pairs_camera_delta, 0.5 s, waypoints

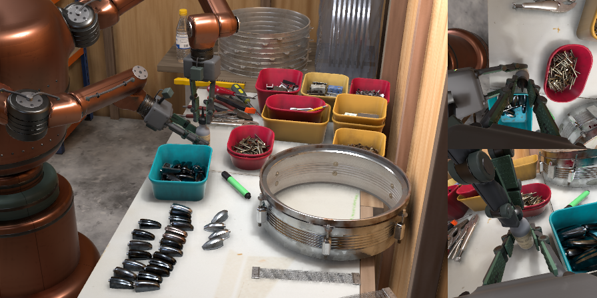R -67 -31 1936, 83 50 27, 1 47 -88, 40. L -62 -100 1899, 0 88 47, 94 16 -30, 27. Camera 941, 0 -88 -47

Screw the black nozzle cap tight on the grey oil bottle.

R: position x=+1 y=-1 z=+1 rotation rx=+0.0 ry=+0.0 rz=-0.2 grip=-9 | L: position x=+0 y=+9 z=+5 grip=-27
